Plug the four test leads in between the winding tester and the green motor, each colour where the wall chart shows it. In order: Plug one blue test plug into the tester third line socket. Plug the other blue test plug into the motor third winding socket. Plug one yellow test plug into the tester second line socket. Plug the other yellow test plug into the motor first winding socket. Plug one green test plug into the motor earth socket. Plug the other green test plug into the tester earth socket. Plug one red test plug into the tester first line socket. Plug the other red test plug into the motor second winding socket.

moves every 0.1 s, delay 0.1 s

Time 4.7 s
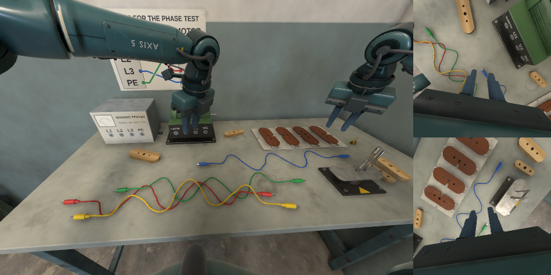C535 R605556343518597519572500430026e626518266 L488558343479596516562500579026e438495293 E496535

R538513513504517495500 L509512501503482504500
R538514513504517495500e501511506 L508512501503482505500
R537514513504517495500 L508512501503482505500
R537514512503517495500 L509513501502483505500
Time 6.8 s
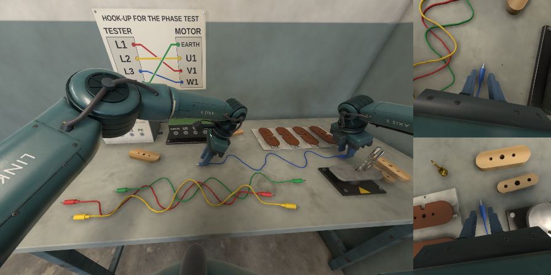C535 R640593352542591503506501400026e624531277 L497592343458591497494500600026e462521303 E496535

R500510500 L499509500e497509503
R500506500 L500506500e498507502
Le499502500
hold
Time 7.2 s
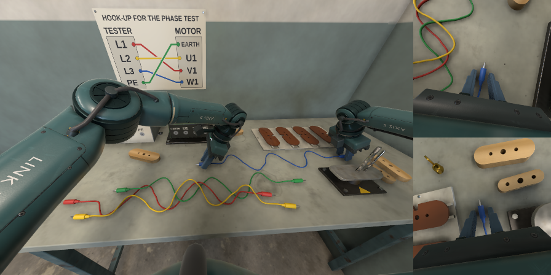C535 R640596352542591503506501400026e624532278 L497595343458591497494500600026e461524304 E496535

R500500500500500500474 L500499500500500500474
hold
hold
hold
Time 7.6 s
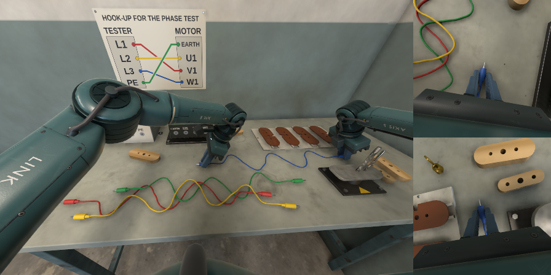C535 R640596352542591503506501400012e624532278 L497595343458591497494500600012e461524304 E496535

hold
hold
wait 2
R500488500500497500500 L500491500500502500500
R499475501500494500500 L500480501500505500500
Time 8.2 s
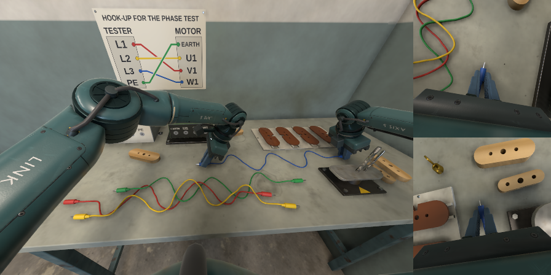C535 R640596352542591503506500400011e624532278 L497594343458591497494500600011e461524304 E496535

R494462501500490500500 L498469501500509500500
R486456502499486500500 L495464502500512500500
R474461502499483500500 L489464503500514500500
R462472502500483500500 L483470504500515500500
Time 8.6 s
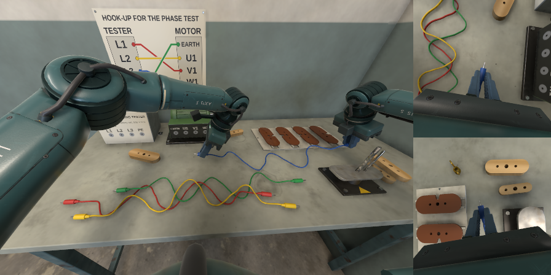C535 R633578353540591512527500404011e625528274 L495579344458591505511500599011e456514302 E496535

R452485503500484500500 L478479505500515500500
R446495503500484500500 L474487505500515500500
R444500503499485500500e493491509 L470494505499516500500
R444501503500485500500e490490513 L467498505500516500500
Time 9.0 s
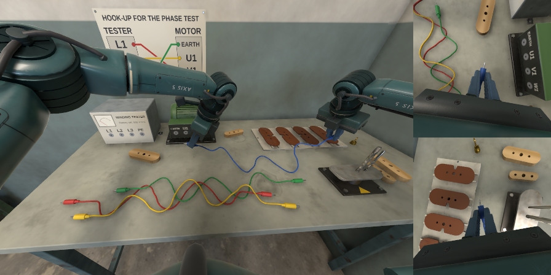C535 R615574354538590520547500412011e624526274 L486573345460591514531500595011e447508301 E496535

R444500503500485500500e489491514 L466500506500515500500
R445501502500485501500e487494517 L467500506500515500500
R445502503499486501500e485492518 L467501506500516500500
R444501503500486501500e482491520 L466501505500516500500
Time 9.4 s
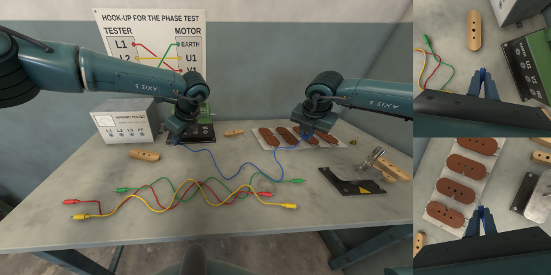C535 R591574355532590528565500424011e620522281 L471573348464591523553500585011e431505298 E496535

R444501502500485500500e481491520 L466501505500515500500
R445501502500485500500 L467500505500515501500
R445501502500485501500 L467501505500516501500
R444501502500485501500 L467501505500516500500
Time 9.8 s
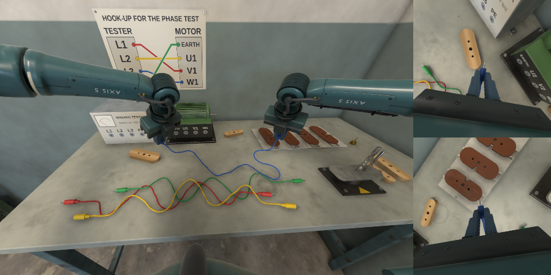C535 R564574357525590535582500442011e609518292 L455573350471590532574500568011e411506292 E496535

R443501501500485500500 L467500505500516500500
R444501502500485500500e470493520 L467500505500515500500
R445501502500485500500e468493519 L467501505500515500500
R445500502500486500500e467496518 L467501505500516500500
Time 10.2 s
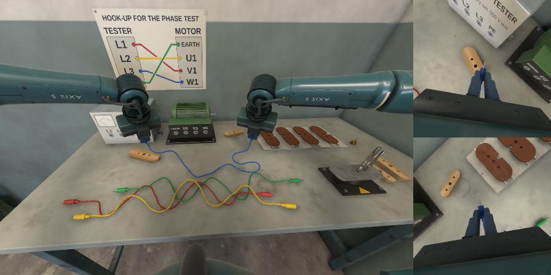C535 R540575358517590539592499462011e595516301 L441573352480591537587500549011e397509284 E496535

R444501501500485501500e465498517 L467500505500516500500
R444501502500485501500 L468501505500516500500
R444501502500485500500 L469503507500516501500
R446503504500485500500 L472507510500515501500
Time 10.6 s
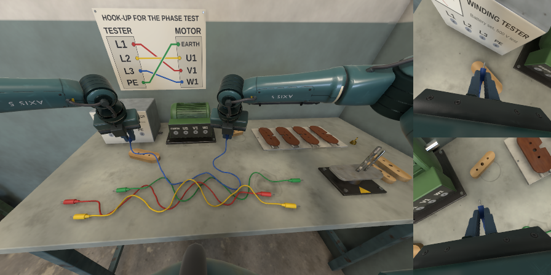C535 R516575359508591541599499483011e580515308 L427574355489590541597500526011e386514276 E496535

R454511511500484501500 L479513515500514500500e492509495
R465519517500485501500 L487518518500512500500e498510503
R480520519501489500500 L493518516500509500500e501510507
R492516516501493500500 L498514512500506500500
